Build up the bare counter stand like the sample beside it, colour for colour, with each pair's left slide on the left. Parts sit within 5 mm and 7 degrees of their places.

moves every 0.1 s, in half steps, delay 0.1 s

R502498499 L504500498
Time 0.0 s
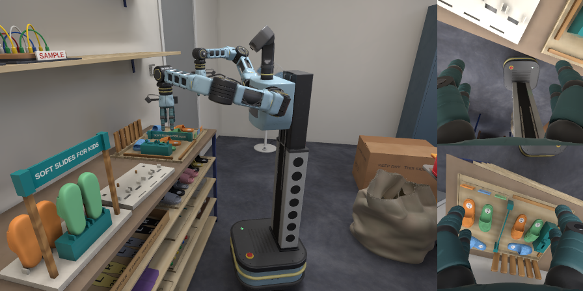C522 R470569645500600500513500401112t519434631i519566631m481566631r481434631e531519691 L441584531500600500487500599112t519566631i519434631m481434631r481566631e504541488

L521502493
L548508483
L580514467
L606518456502500499500
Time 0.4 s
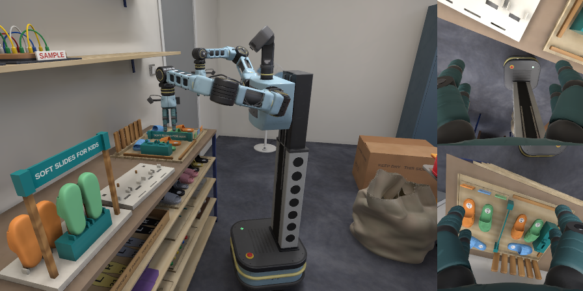C522 R469569646501600500513500401112t519434631i519566631m481566631r481434631e531519691 L447586529500600500487500599112t519566631i519434631m481434631r481566631e508542482

R505498497 L621520447504500498500
L628518441505500497500
L626516435508498498500
L623514428511498496500
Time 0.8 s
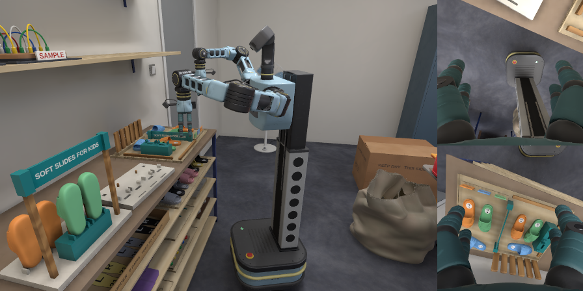C522 R470569645501600500513500401112t519434631i519566631m481566631r481434631e531519691 L464589521500600502487498599112t519566631i519434631m481434631r481566631e518544470

L617512418515498494500
L608508406518498492500
L595504395525498491500
L582500384529498491500
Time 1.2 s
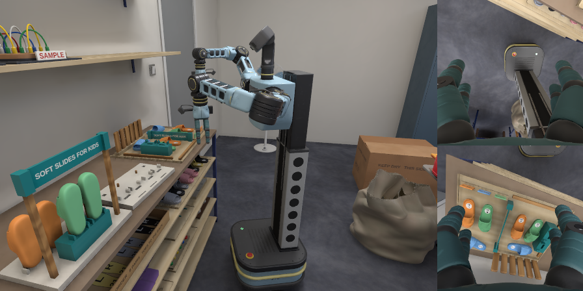C522 R470569645501600500513500401112t519434631i519566631m481566631r481434631e531519691 L483590507501599511486490598112t519566631i519434631m481434631r481566631e539551457

L575504379533498489500
L576512381533496489500
L584526392527496492500
L597538406521498493500e614542513
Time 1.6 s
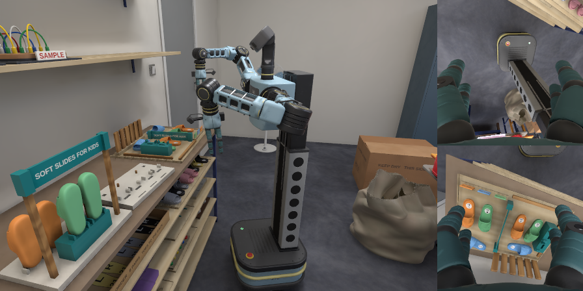C522 R470569645501600500513500401112t519434631i519566631m481566631r481434631e531519691 L495592488506595529483472595112t519566631i519434631m481434631r481566631e561558453

L609546424515500494500e615544522
L617552438509500495500e613546531
L609550454505500497500e607530537
L597546465e592510539
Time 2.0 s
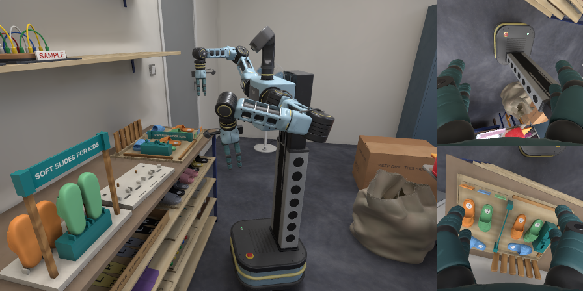C522 R470569645501600500513500401112t519434631i519566631m481566631r481434631e531519691 L515600475508592538482464592112t519566631i519434631m481434631r481566631e585567457

L570532478e566494530
L540516490
L516506496
hold
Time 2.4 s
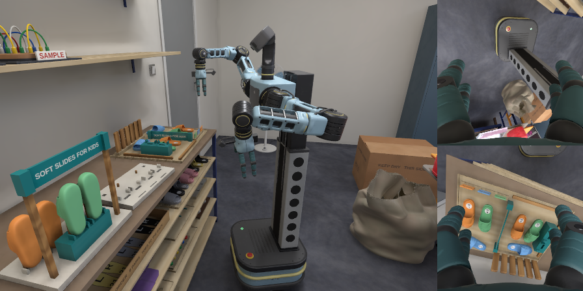C522 R470569645501600500513500401112t519434631i519566631m481566631r481434631e531519691 L524604472508592538482464591112t519566631i519434631m481434631r481566631e593566461

hold
L503500501
B501501501
B504506507
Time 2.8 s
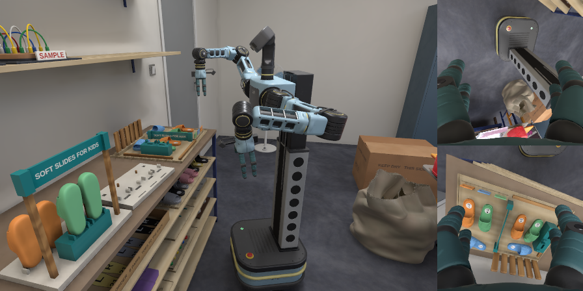C522 R470569645500600500513500401112t519434631i519566631m481566631r481434631e531519690 L524605472509592538482464591112t519566631i519434631m481434631r481566631e594566461

B510515517
B517526528
B523537538
B527545547
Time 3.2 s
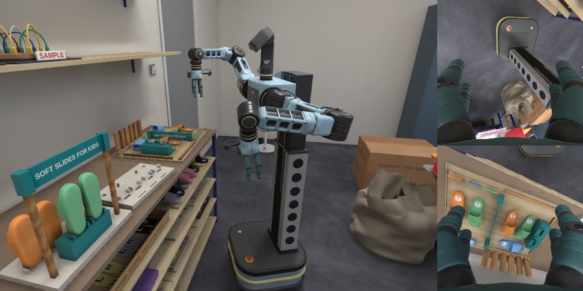C522 R461569628500600499520499402112t519434631i519566631m481566631r481434631e518519676 L528604459506592538475464590112t519566631i519434631m481434631r481566631e598566452

B531551554
B533554558
B534556559
B533555558
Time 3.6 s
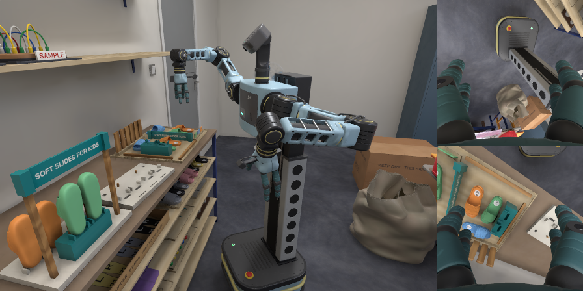C522 R446569589501600500534500406112t519434631i519566631m481566631r481434631e499519651 L537605432500592539462464585112t519566631i519434631m481434631r481566631e606566439

B531553556
B528547550
B524540543
B520531533
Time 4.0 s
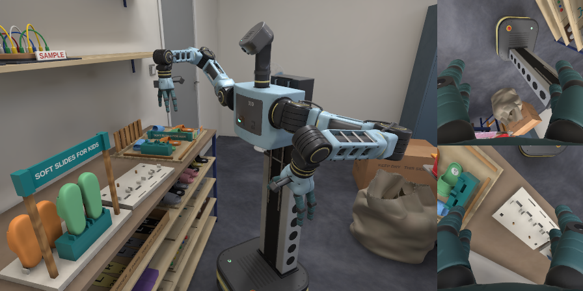C522 R437569541500600501550500413112t519434631i519566631m481566631r481434631e476519608 L553605402493592539448464577112t519566631i519434631m481434631r481566631e622566420

B514521523
B507510511
hold
hold
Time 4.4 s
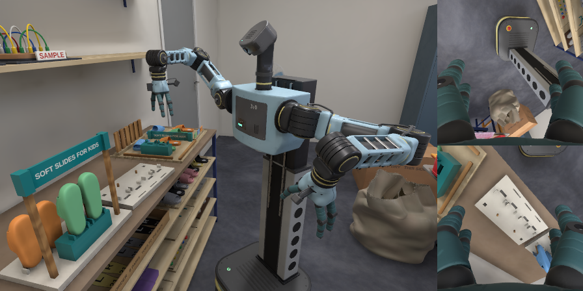C522 R436569529501600500554500416112t519434631i519566631m481566631r481434631e472519597 L558605395492592538445464575112t519566631i519434631m481434631r481566631e626566416

hold
hold
hold
hold
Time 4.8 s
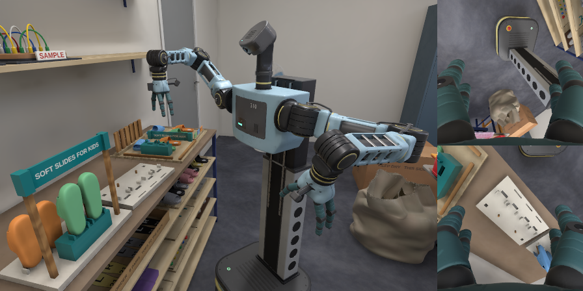C522 R436569530501600500553500415112t519434631i519566631m481566631r481434631e472519597 L558605396492592538445464575112t519566631i519434631m481434631r481566631e626566416

hold
hold
R502502504 L502500504
R501514502e500514500 L501512502e500514500
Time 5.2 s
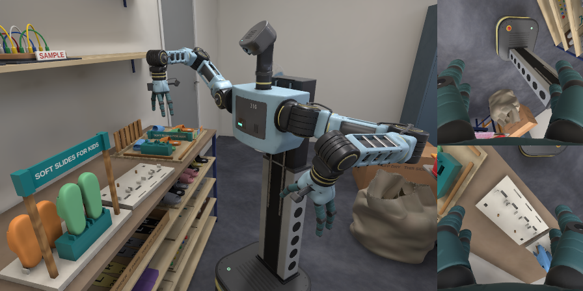C522 R436569530500600500553500415112t519434631i519566631m481566631r481434631e472519597 L558605396492592538445464575112t519566631i519434631m481434631r481566631e626566416

R501530502e500530500 L501530502e500532500
R501546502e500546500 L501546502e500546500
R501552502e500552500 L501552502e500552500
R501548502e500550500 L501548502e500550500
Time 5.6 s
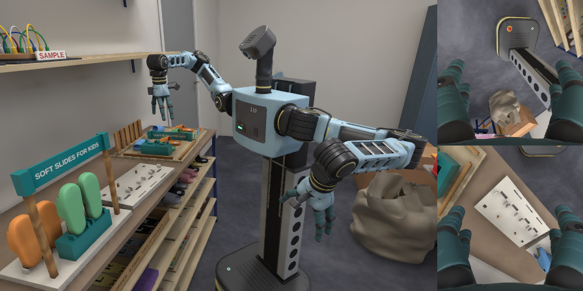C522 R436574530500600500553500415112t519434631i519566631m481566631r481434631e472523597 L558610396492592538445464575112t519566631i519434631m481434631r481566631e626570416

R501532502e500536500 L501532502e500536500
hold
hold
hold
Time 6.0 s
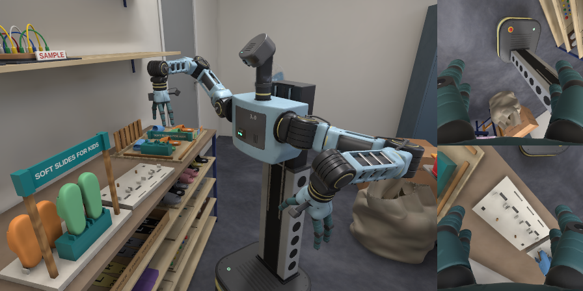C522 R436579530501600500553500415112t519434631i519566631m481566631r481434631e472530597 L558615396492592538445464575112t519566631i519434631m481434631r481566631e626577416

R496506525501512506500t500502500i500498500m500498500r500502500
R488514552501524511500t500512500i500488500m500488500r500512500
R479524582501534515500
R472532602501540518500t500511500i500489500m500489500r500511500
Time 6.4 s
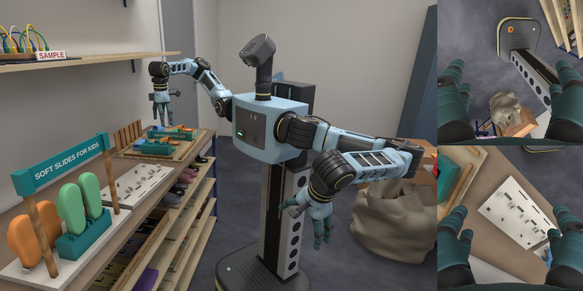C522 R434581535497600501547502411103t519441632i519560632m481560632r481440632e473531600 L558615396492592538445464575112t519566631i519434631m481434631r481566631e626577416

R469538613502542520500t500511499i500490499m500490499r500510499
R466544617502542520500t500511500i500489500m500489500r500511500e550568566 L501498502
R466548617502540520500t500506500i500494500m500494500r500506500e570538553
R467552619499540519500t500509500i500485500m500485500r500515500
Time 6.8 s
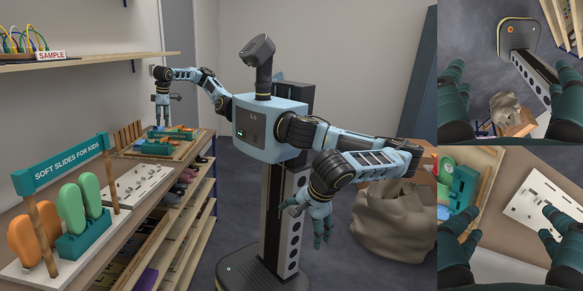C522 R428587553487599502524505403077t519454631i519547631m481547631r481453631e478544612 L558615396492592538445464575112t519566631i519434631m481434631r481566631e626577416

R469556618499540519500t500503500i500496500m500496500r500504500
R469562618497540520500t500511499i500484499m500484499r500516499
R471570614497538520500t500499500i500502500m500502500r500498500
R472578607497538520500
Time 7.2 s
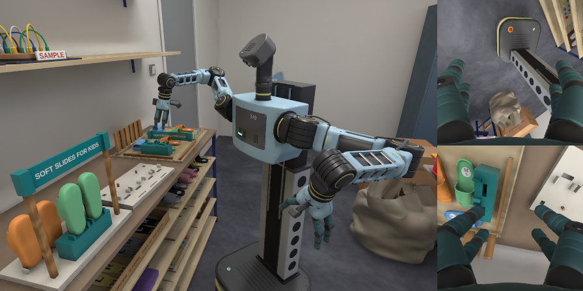C522 R422597571477597504502504400058t519462631i519537631m481537631r481463631e492544617 L558615396492592538445464575112t519566631i519434631m481434631r481566631e626577416

R476590593496534518500
R481598577495530516500
R488596550498522513500
R497584527
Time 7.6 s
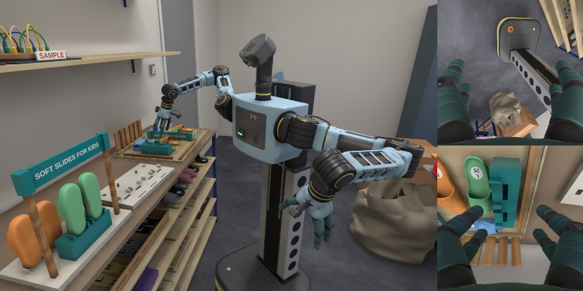C522 R417612586469595506482501402067t519458631i519542632m481542632r481458632e500543618 L558615396492592538445464575112t519566631i519434631m481434631r481566631e626577416

R500556509500506504500
R502528504
hold
hold
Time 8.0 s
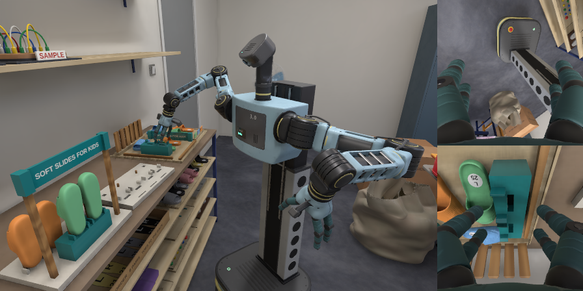C522 R417621588467594507478500402067t519458631i519542632m481542632r481458632e499543618 L558615396492592538445464575112t519566631i519434631m481434631r481566631e626577416

hold
hold
R500514500
R501530497
R501546497
